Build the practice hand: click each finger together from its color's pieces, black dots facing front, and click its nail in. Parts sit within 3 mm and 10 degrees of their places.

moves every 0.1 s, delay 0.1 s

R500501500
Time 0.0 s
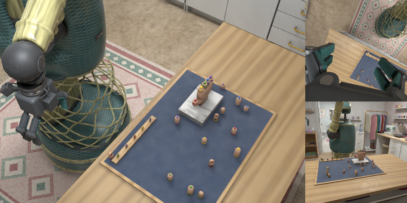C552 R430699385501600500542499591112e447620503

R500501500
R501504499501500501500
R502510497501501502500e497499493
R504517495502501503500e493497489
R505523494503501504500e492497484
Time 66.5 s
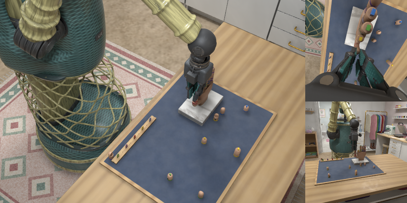C552 R536748455501600499582499442010e444620489

hold
R500509501e504502503
R500500501e500500505
R500499501e500499505
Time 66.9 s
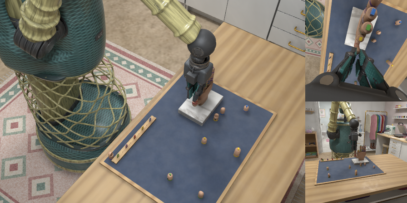C552 R536748455501600500582499442010e444620488

Re500499503
R500499501
hold
R500499501500500500510
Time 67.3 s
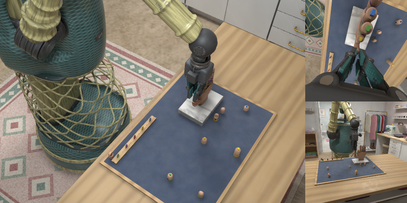C552 R536748455500600499582500442010e444620489

R500499501500500500509
hold
hold
R499500500
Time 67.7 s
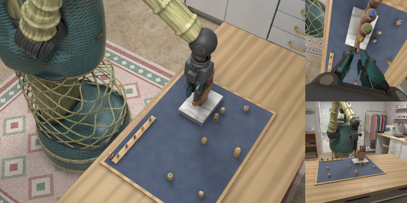C552 R536748455500600499582500442019e444620489

R498493499
R494485497
R482482489499502500500
R468485481500503500500
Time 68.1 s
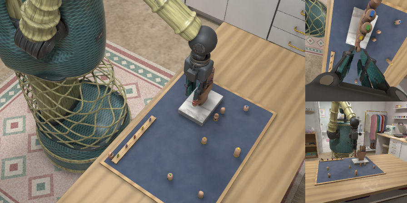C552 R535744454500600499582500442019e441619490

R456494474500505500500e467489491
R449505470500507500500e469491489
R446513469500509501500e473493490
R447517470500510501500
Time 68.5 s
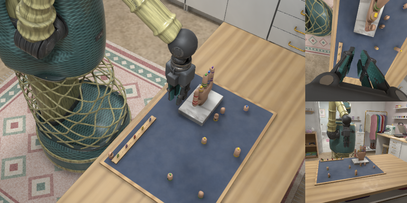C552 R517741443500600499577499436019e428614487

R448520469500510500500
R448522469500509500500
R448524470499509501500e485499486
R449525471499510501506
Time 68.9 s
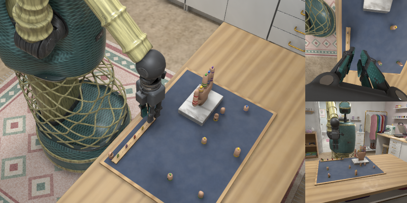C552 R494749430500600500567500426019e419613481

R450526471499509501500
R452526471500508501500
R457525474500507501500
R463524478499506500500e494505481
